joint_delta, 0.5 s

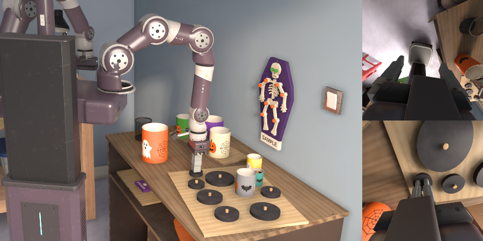R joints 68 54 36 94 -1 -4 2, 176 -470 41, 0 0 -100, -93 -37 0, 9. L joints -25 28 18 101 0 34 25, 414 22 274, 0 0 -100, 0 -100 0, 94. Torso joints 837. Base. Camera -1471 -548 807, 94 8 -33, 10 -99 3

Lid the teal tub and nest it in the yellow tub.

R558454438479519596479491 L499501500499500501501500 B500500500
